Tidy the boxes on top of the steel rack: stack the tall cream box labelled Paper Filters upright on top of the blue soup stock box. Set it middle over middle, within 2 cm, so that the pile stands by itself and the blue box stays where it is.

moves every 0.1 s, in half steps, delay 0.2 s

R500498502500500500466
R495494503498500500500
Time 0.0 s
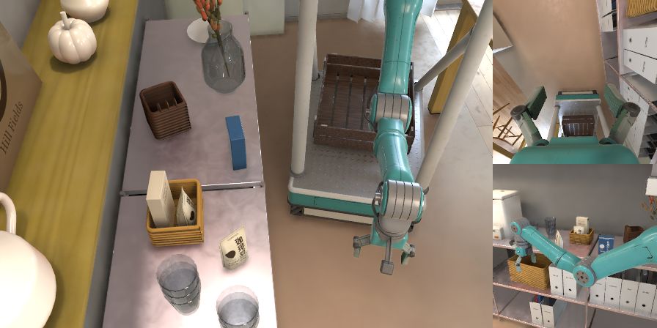C550 R568754385500600500402500520096

R484488504496500501500
R468480505492498502500
R450470507486498503500
R431460512482498502500
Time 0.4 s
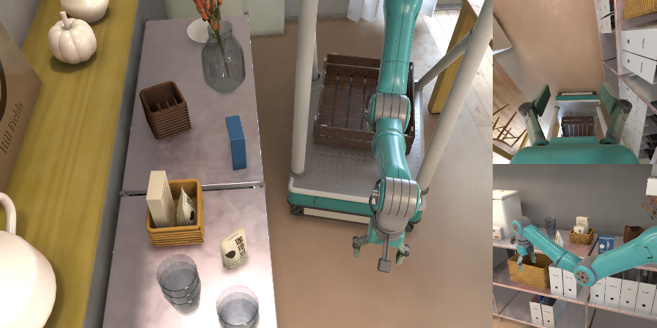C550 R565752386499600497402500520066

R415450515478496503500
R410446518477496505500
R408444521479496505500
R409444523479496505500
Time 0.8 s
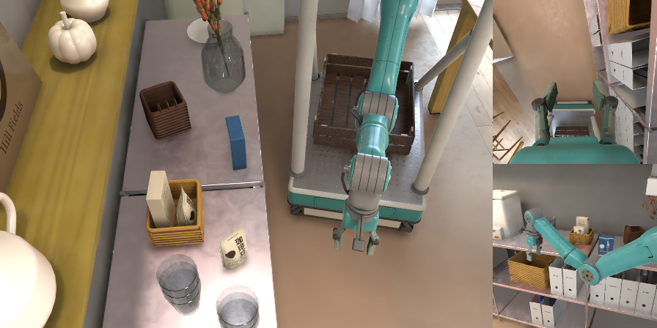C550 R547742388497598481402500517062

R407446525479496505500
R410448529480496504500
R411448531480498502500
R409448533480498502500
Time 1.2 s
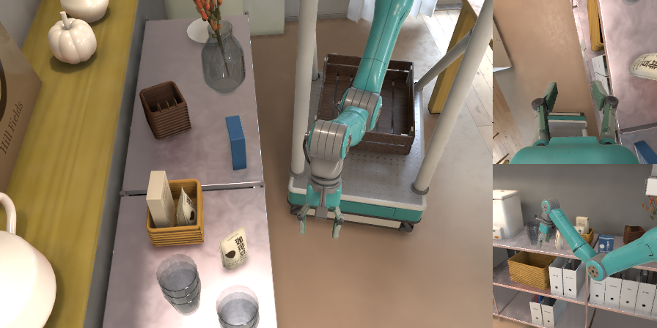C550 R527730393495594466401500514062

R408450535480496504500
R408452539482496504500
R409456541482496502500
R409460541482496502500
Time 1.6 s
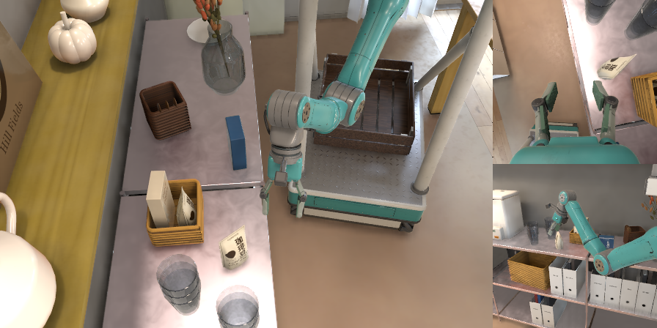C550 R506720401494588452401500511062

R409462543482496504500
R407466544482496502500
R406472546482496502500
R406478548482498502500
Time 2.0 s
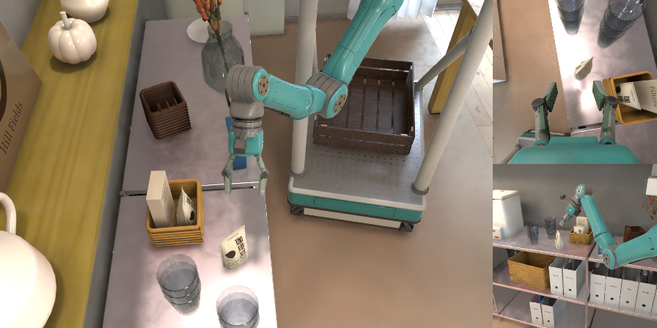C550 R485712410495580441400500508062

R406484548482498502500
R406492548482496502500
R406498548482496502500
R406506548482496502500
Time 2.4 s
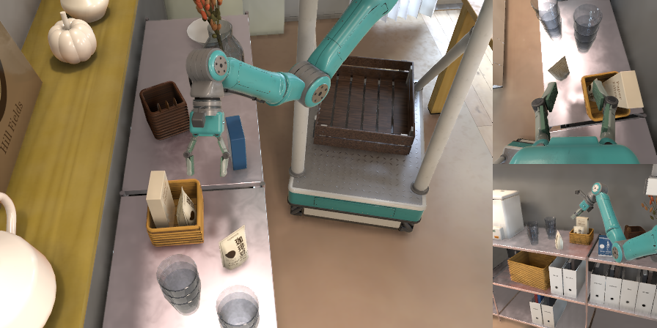C550 R464709420496572430400500505062

R410514547484496500500
R421518542485498499500
R436516535488498501500
R456514524492498502500
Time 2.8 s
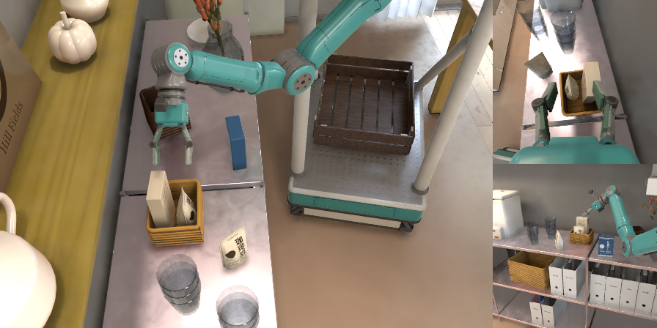C550 R444712430499562422400500502062

R475510516496500501500
R488502509
R497498505498500500500
hold
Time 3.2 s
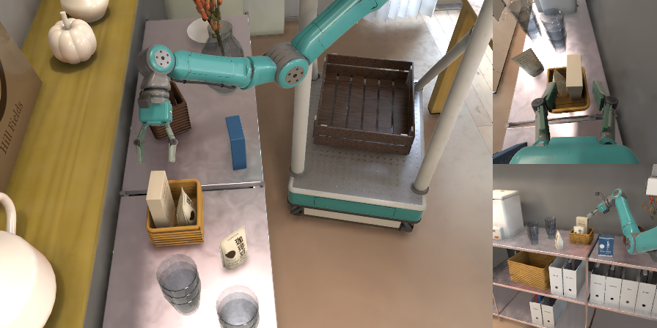C550 R436715433499559419400500501062

R502496502
R502496502
R503500497
R504506491
